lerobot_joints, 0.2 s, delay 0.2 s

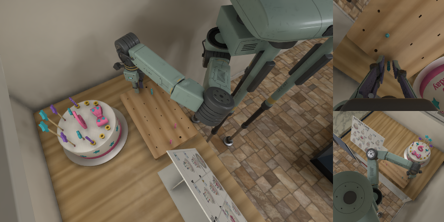R joints -72 107 75 122 67 93 -31, 605 45 931, 0 1 -100, 38 92 1, 21. Torso joints 609. Base. Camera 553 539 1591, -9 -46 -88, -99 16 1
{"j1.pos": -71.8, "j2.pos": 107.5, "j3.pos": 74.8, "j4.pos": 122.3, "j5.pos": 67.4, "j6.pos": 93.1, "j7.pos": -30.9, "grip.pos": 17, "t1.pos": 609.5, "forward.pos": 0.0, "left.pos": 0.0, "turn_left.pos": 0.0}

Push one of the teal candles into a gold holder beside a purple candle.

{"j1.pos": -71.8, "j2.pos": 107.3, "j3.pos": 75.2, "j4.pos": 122.6, "j5.pos": 67.7, "j6.pos": 92.8, "j7.pos": -30.9, "grip.pos": 17, "t1.pos": 609.4, "forward.pos": 0.1, "left.pos": 0.0, "turn_left.pos": 0.0}
